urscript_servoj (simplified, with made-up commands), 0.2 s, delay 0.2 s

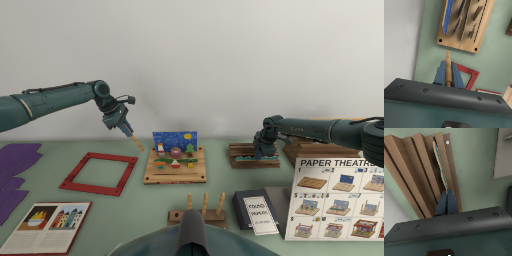R joints 81 36 -117 59 -79 58 -69, 553 -318 52, 0 0 -100, -100 -1 0, 2. L joints 89 40 -104 62 110 -72 -71, 581 274 189, 1 -26 -97, -100 -3 0, 13. Torso joints 470. Base. Head 0 41. Camera 114 0 625, 75 0 -66, 0 -100 0
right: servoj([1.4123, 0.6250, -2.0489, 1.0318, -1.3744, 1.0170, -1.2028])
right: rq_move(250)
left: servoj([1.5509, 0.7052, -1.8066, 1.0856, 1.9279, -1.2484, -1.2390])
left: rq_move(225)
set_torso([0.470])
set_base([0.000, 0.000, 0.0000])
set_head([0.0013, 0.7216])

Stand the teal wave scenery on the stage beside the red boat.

right: servoj([1.5864, 0.6572, -2.0743, 1.2681, -1.3962, 1.1059, -1.0184])
right: rq_move(255)
left: servoj([1.5486, 0.7047, -1.8068, 1.0841, 1.9278, -1.2464, -1.2404])
left: rq_move(255)
set_torso([0.471])
set_base([0.000, 0.000, -0.0005])
